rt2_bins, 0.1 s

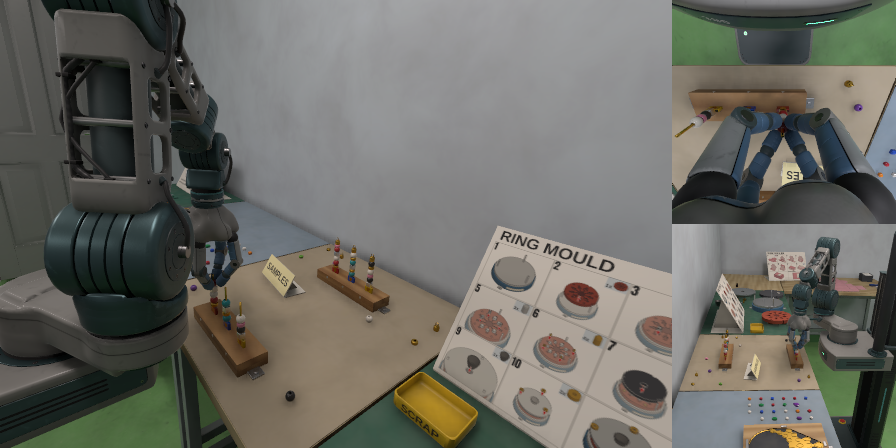R 298 55 108, 0 0 -100, 71 71 0, 12, tips 0 -17 157, 15 0 157, 0 15 158, -17 0 157. Base. Camera 79 -560 442, 64 71 -31, 76 -65 7

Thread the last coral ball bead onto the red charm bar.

0 128 128 130 128 128 128 223 128 126 128 130 128 128 128 130 128 126 128 128 128 128 128
